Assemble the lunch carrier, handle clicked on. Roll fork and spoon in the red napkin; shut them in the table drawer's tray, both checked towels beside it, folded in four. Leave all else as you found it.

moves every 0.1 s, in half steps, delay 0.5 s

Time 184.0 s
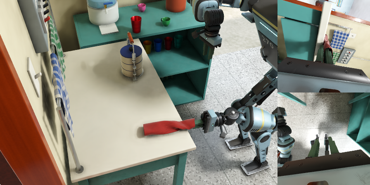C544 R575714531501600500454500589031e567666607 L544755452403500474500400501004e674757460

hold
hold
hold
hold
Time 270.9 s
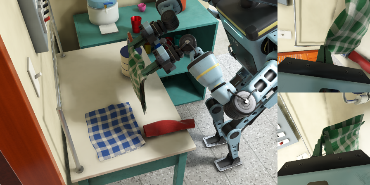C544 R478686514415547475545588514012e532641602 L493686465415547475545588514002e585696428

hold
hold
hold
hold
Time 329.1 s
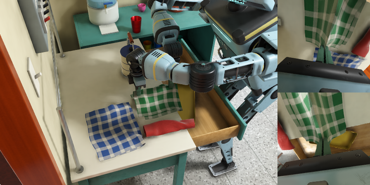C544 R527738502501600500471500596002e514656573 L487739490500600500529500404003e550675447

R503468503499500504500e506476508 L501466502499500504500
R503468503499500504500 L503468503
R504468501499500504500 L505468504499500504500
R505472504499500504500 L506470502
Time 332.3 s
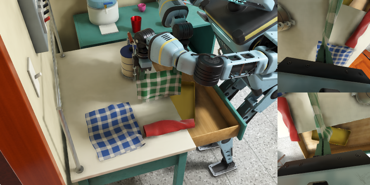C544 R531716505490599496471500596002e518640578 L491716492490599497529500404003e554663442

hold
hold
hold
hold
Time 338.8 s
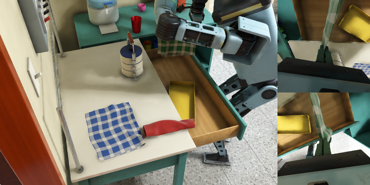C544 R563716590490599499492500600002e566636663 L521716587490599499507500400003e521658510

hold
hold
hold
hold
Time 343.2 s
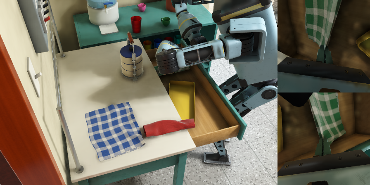C544 R560776591477593530477465591002e548686638 L520776578478593530523535409003e521692493

R501502496
L498500499
R500500500502500501500
hold
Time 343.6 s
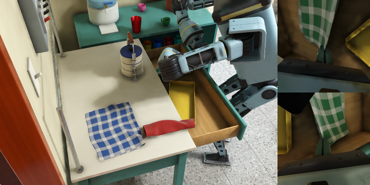C544 R562779583477592532478463590002e548692628 L522779571477592532522537410003e524695485

hold
hold
hold
R500500500501500498524 L500500500500500500523
hold
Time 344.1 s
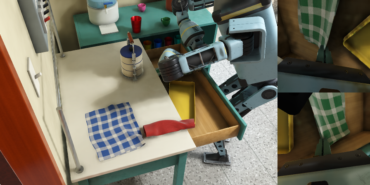C544 R562780582477592532478463590002e548693626 L522780570477592532522537410003e524695483

R500500500500500500500
hold
hold
L500500500
R501494498 L501494498
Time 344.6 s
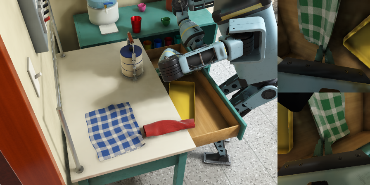C544 R562780582477592532478463590015e548693626 L522780569477592532522537410016e524695483

R504484495 L504484495
R507472492 L507472490
R510462486 L510462486
R513456485 L513454485
R511454485 L513452483
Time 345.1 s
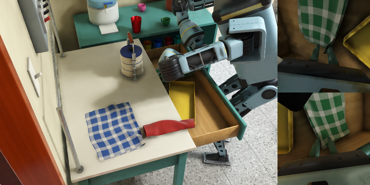C544 R562780582477592532478463590026e548693626 L522780569477592532522537410026e524695483

R509454484 L513452483
R510454482 L512454481
R510452482 L512454481
R507452483 L513454479
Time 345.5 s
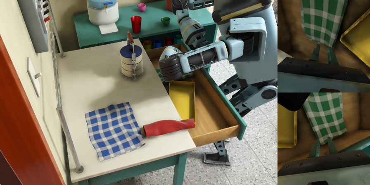C544 R564773579477592532478463590026e548690625 L524773567477592532522537410026e524691480

R505454483 L513454479
R505454483 L512454481
R505454483 L512454481e509464478
R505454483 L512454481
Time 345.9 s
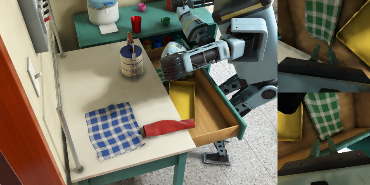C544 R566764576477592532478463590026e547685622 L526764564477592532522537410026e525685475

R505458485 L512458483
R504468489 L509468486
R502480492 L505482491
L501494496
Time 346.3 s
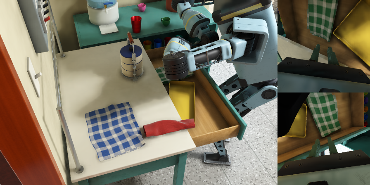C544 R568752572477592532478463590026e547680620 L529752559477592532522537410026e527679469

L500498500
hold
hold
hold
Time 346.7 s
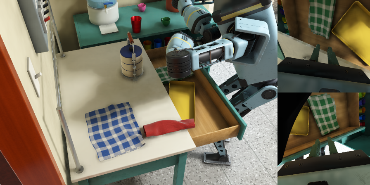C544 R569744569477592532478463590026e547676618 L531744555477592532522537410026e529673464

R484496499496504499540 L495494484496504499524
R465492498492512498540 L488488465493510496500
R445488494487520496540 L481482446487516494500
R431486492483524495538 L477478432485520493500
R425484494483526495500 L475474425483522493500e543474448
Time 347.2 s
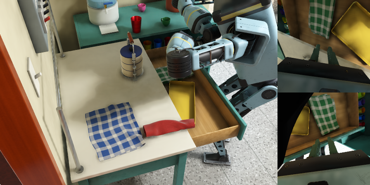C544 R569744569477592532478463590026e547675617 L531744555477592532522537410026e530672464

R425484492483526495500e501498523 L475474423483524493500e544476453
R423484491483526495500 L475474423483524493500
R423484491483526495500 L475474423483524493500
R423482491483526495500 L473472425483524493500
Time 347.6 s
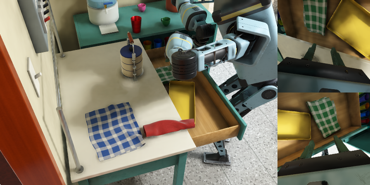C544 R562742568481594529485468594065e547675623 L529741548481594528516532407050e534669458

R425482492483526495500 L475474425481522492500
R423482491483526495500 L473474423481522492500
R425484492483524495500 L475474425483522493500e521492486
R439488494485520495500 L479478439487518496500
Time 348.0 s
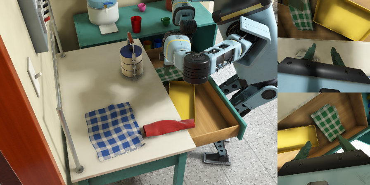C544 R543738566491598518506482598089e547675632 L522735529490598518499518402050e544665447

R457490495490514497500 L486484458490514497500
R478494497496508501500 L492494477494508498500
L496498493
hold
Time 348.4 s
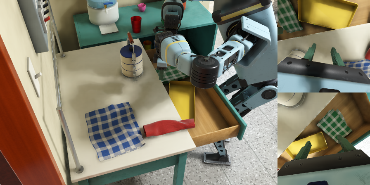C544 R526734564498600506525494597089e547676635 L516729513498600506483506402050e550665441

R500502500500500500500
hold
hold
B501503504
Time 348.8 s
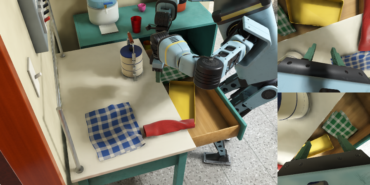C544 R518733564500600500534500594089e547677635 L513726505500600501474501403050e553664438

B501508512
B502513521
B503519529
B504524536
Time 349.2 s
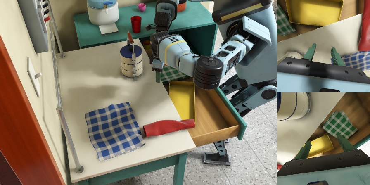C544 R518733564500600500534500594089e547677635 L513726505500600501475500403050e553664439

B504527542
B504530547
B504534551
B504536554
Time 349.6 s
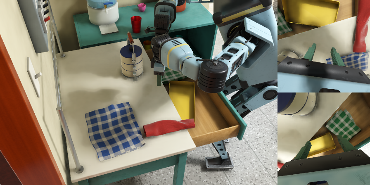C544 R517733555500600500530500596089e543677629 L514726496500600500479500402050e556664433

B505536556
B505536556
B505535555
B504534553
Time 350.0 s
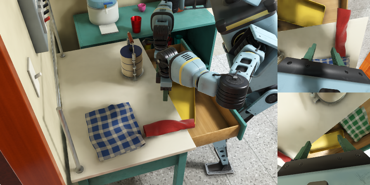C544 R515733528500600500517500599089e532677607 L520726469500600500492500400050e569664414

B504531549
B504528543
B503524537
B503520530
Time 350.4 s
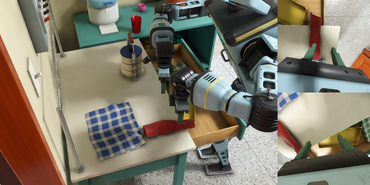C544 R517733493500600500500500600089e521677574 L532726436500600500509501400050e590664390

B502515523
B502509515
hold
hold
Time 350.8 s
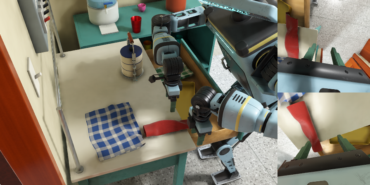C544 R524733464500600500485500599089e516677544 L547726410499600501523501403050e612664372

hold
hold
hold
hold
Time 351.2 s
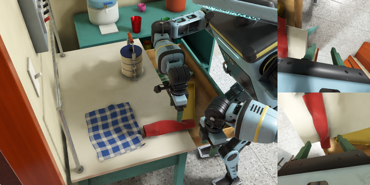C544 R529733452500600500479500598089e515677529 L555727400499600501529501404050e623664365

hold
R496510499
R491522495
R488536492
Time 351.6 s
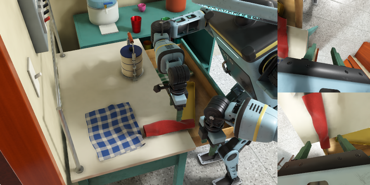C544 R528733453500600500480500598089e515677529 L555726400500600500529500404050e623664365

R486544490
R486548491
R490550493
R495550496
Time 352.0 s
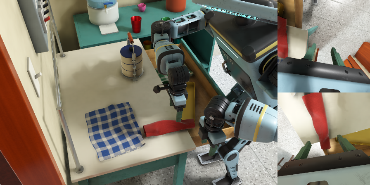C544 R528734453500600500480500598089e515677529 L555726400500600500529500404050e623664365

R498550499
R498540499
R499530498
R498516499
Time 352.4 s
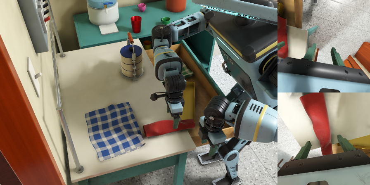C544 R525744451500600500480500598089e516682527 L555726400500600500529500404050e623664365

hold
hold
hold
hold
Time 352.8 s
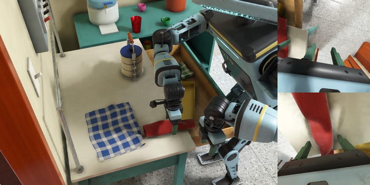C544 R524754451500600500479500598089e517688527 L555726400500600500529500404050e623664365

R500502500
hold
R500504500
R500504500
R500504500
R500502500500500500496
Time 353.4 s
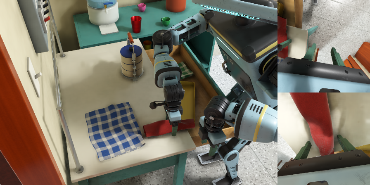C544 R524755451500600500479500598089e518689526 L555726400500600500529500404050e623664365

hold
R500500500500500500496
R500500500500500500497
R500502500500500500496
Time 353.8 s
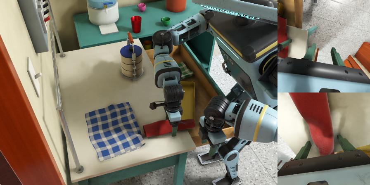C544 R524756451500600500480500598089e518689526 L555726400500600500529500404050e623664365

R500502500500500500496
R500502500500500500496
R501502498500500500497
R501502498500500500496
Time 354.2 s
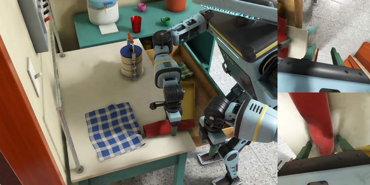C544 R524756451500600500480500598082e518689526 L555726400500600500529500404050e623664365

hold
R500500500500500500496
R500502500
R500502500500500500496
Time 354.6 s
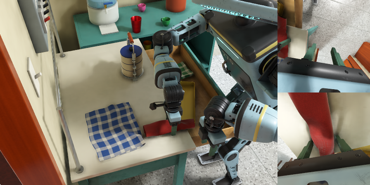C544 R524756451500600500480500598076e518690526 L555726400500600500529500404050e623664365

hold
R500502500500500500496
hold
R500504500
